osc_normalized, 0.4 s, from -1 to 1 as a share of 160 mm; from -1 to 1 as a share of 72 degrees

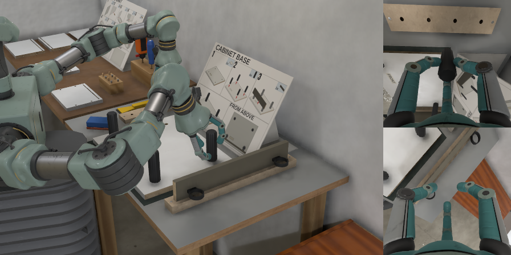R 550 -201 186, 42 17 -89, 54 -83 10, 46, tips 0 -31 147, 27 15 147, -27 16 147. L 537 356 124, 1 0 -100, 63 78 0, 27, tips 0 22 146, 19 -11 146, -18 -10 145. Base. Camera 286 -1339 858, 17 87 -47, 98 -20 -3

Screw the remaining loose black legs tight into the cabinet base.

[0.168, 0.567, -0.074, -0.068, 0.169, -0.001, 0.36, 0.000, 0.000, 0.000, 0.000, 0.000, 0.000, 0.000, 0.000, 0.000, -0.082, -0.439, -0.015, -0.002, -0.001, 0.137, 0.83, 0.000, 0.000, 0.000, 0.000, 0.000, 0.000, 0.000, 0.000, 0.000, 0.000, 0.000, 0.000]
